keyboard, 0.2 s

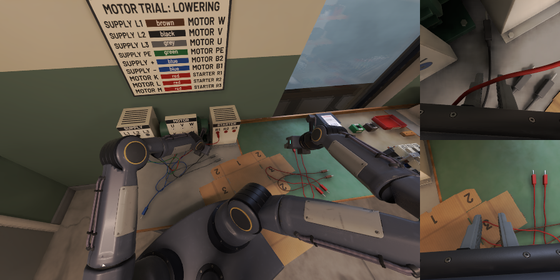R 376 534 386, 2 88 47, 100 0 -4, 24. L -35 715 480, 19 91 36, 89 0 -46, 20. Base. Head -31 52. Camera 749, 0 78 62, 100 0 0

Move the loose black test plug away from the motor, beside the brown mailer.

L> d2 f5 w4 x4
